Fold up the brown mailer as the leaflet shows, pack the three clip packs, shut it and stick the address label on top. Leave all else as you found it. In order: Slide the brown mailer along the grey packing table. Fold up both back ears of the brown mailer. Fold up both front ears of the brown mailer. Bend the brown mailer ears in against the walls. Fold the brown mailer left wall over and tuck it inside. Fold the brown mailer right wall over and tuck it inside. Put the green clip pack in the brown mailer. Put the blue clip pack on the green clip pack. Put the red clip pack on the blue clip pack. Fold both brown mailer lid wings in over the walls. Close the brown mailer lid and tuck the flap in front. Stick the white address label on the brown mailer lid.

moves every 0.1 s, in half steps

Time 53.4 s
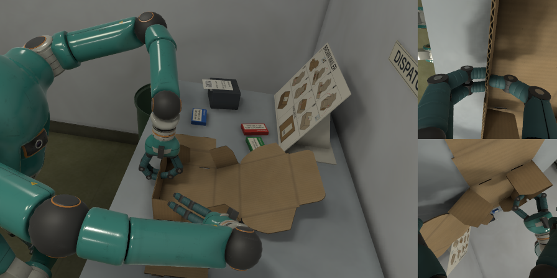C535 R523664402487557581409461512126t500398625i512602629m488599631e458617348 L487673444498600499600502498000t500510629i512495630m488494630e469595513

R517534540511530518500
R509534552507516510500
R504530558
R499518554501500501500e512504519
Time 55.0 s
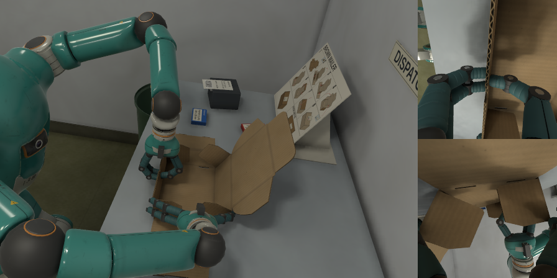C535 R509672414489550586401491493126t500397625i512602629m488599631e451620337 L487673444498600500600502498000t500510629i512495630m488494630e469595513

R472510510495508479500t500501501
R475510515497516486500m500504498
R480508519500520492500 Lt500488494i500513491m500514491
R485506516501518496500
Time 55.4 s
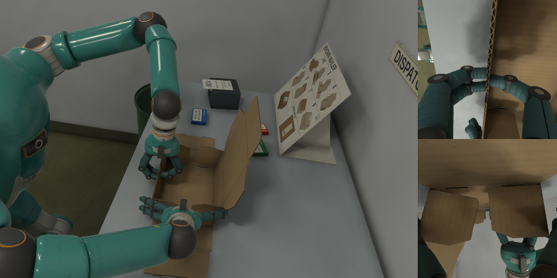C535 R505673417505551586400502505126t500397625i512602629m488603628e443617330 L487673444498600500600502498000t500510629i512495630m488495630e469595513

R489504512501514499500t500502501
R493504507m500499500
R497504503500502503500
hold
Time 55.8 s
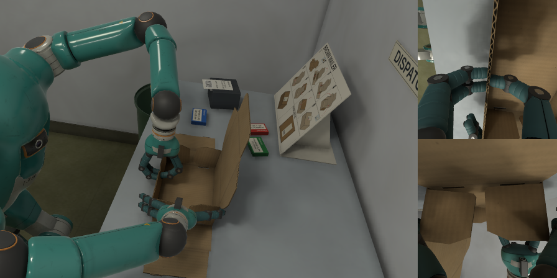C535 R504673418510551586401502510126t500398625i512602629m488602629e441616328 L487673444498600500600502498000t500510629i512495630m488495630e469595513

hold
R502502504i500495503m500495503
R504502504i500487508m500487508
R504502504i500487509m500501500
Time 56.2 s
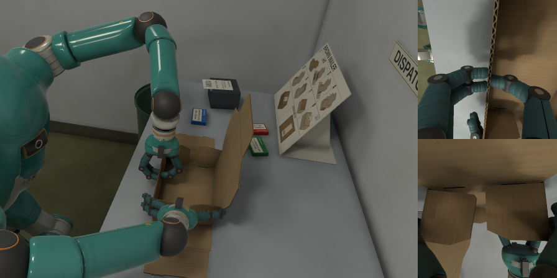C535 R505673418509551586401502510126t500398626i512594634m488596633e442616328 L487673444498600500600502498000t500510629i512495630m488495630e469595513

Rt500500501i500488508m500504498
Rt500502502i500500499m500497502
Rt500508507i500497501m500483510
Rt500516511i500493503m500478512
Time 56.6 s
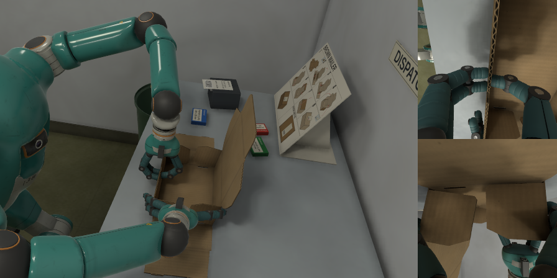C535 R505673418509551586400502510126t500398626i512589637m488596633e442617329 L487673444497600500600503498000t500510629i512495630m488495630e469595513

Rt500518512i500489506 L501502499
Rt500519512i500486506m500486507
Rt500517510i500489505m500489506
Ri500490504m500489505
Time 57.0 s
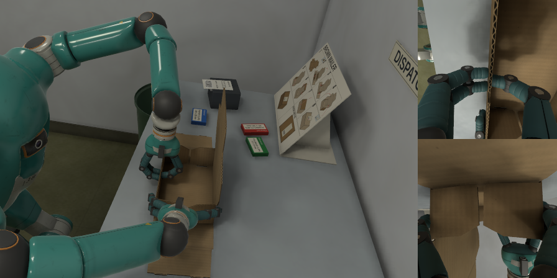C535 R505673418510551586400503510126t500410634i512579642m488584639e442616328 L487673444497600500600503498000t500510629i512495630m488496630e470595513

Rt500513507i500491504
Rt500518510i500485506m500485507 Lt500490494i500510493m500510493
Ri500485507 L500494497t500497498i500504498m500504498
Ri500484507m500487507 L500486497t500501500i500499500m500499500
Rt500517509i500485506m500489506 L501478496t500502500i500498500m500498500
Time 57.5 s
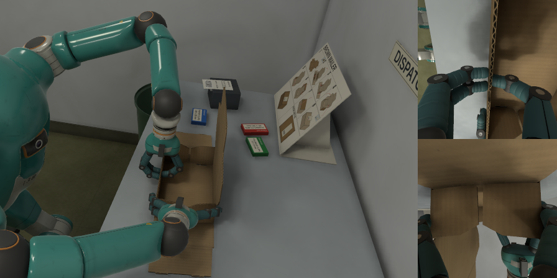C535 R505673418509551586400502509126t500409635i512578643m488581641e442616328 L487672444497600500600503499000t500511630i512495630m488495630e469594514

L501470496t500503500i500496500m500496500
L501458499t500504500i500496500m500495500
Rt500514508i500487505m500491504 L502446504500504500500t500512500i500486500m500486500
Rt500511506i500489504m500494503 L506446520499516499500t500518500i500482500m500482500
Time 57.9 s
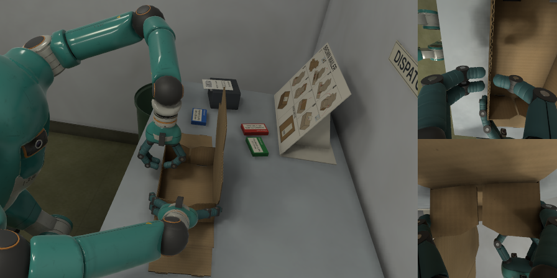C535 R505673418509551586400502509126t500408634i512577644m488581641e442616329 L488662444497600499600503496017t500520630i512486630m488486630e468591514

Rt500510505i500490504m500495502 L513456539499530499500i500482500m500482500
Rt500508505i500491504m500497502 L521470566497548497500t500509500i500487500m500487500
Ri500492504m500497502 L527482585496564496500m500492500
R503506500t500509505i500490504 L529492595494572495500i500496500e477512590
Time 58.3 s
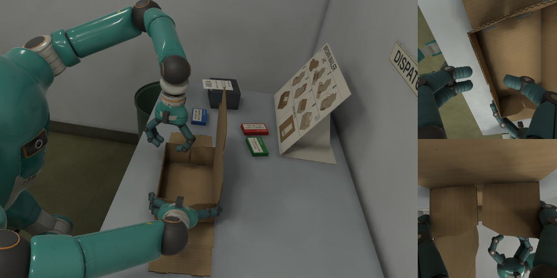C535 R505673419509551586400502509126t500407634i512578644m488583641e442616329 L492656459499600497591499458044t500532630i512471630m488471630e465590527

Rt500515508i500485505m500491504 L529498598494574495500e472514586
Rt500517509i500482506m500488505 L531504599494576495500t500499499
Rt500518509i500482506 L532508598497576494500
Rt500516509m500491505 L532508595495574493500
